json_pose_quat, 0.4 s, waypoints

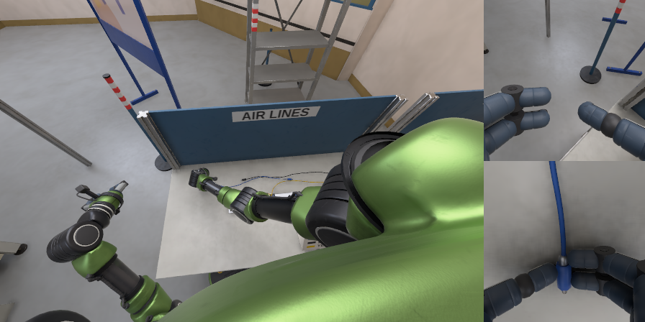R 595 -13 -1, 4 6 -100, -84 54 0, 9, tips 0 -14 128, 12 11 130, -12 12 131. L 505 310 401, 75 34 -57, 42 -91 1, 24, tips 0 21 129, 12 -20 130, -12 -20 130. Base. Camera 94 -30 949, 49 -24 -84, -44 -90 0
{"right": {"position": [0.595, -0.013, -0.001], "rotation": [0.034, -0.481, 0.876, 0.017], "gripper": 0.009, "thumb": [0.000, -0.014, 0.128], "index": [0.012, 0.011, 0.130], "middle": [-0.012, 0.012, 0.131]}, "left": {"position": [0.505, 0.310, 0.401], "rotation": [0.097, -0.865, -0.192, -0.453], "gripper": 0.024, "thumb": [0.000, 0.021, 0.129], "index": [0.012, -0.020, 0.130], "middle": [-0.012, -0.020, 0.130]}, "base": [0.000, 0.000, 0.000]}

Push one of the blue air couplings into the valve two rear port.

{"right": {"position": [0.593, -0.014, -0.002], "rotation": [0.031, -0.481, 0.876, 0.020], "gripper": 0.000, "thumb": [0.000, -0.007, 0.125], "index": [0.012, 0.008, 0.128], "middle": [-0.012, 0.005, 0.128]}, "left": {"position": [0.506, 0.310, 0.400]}}
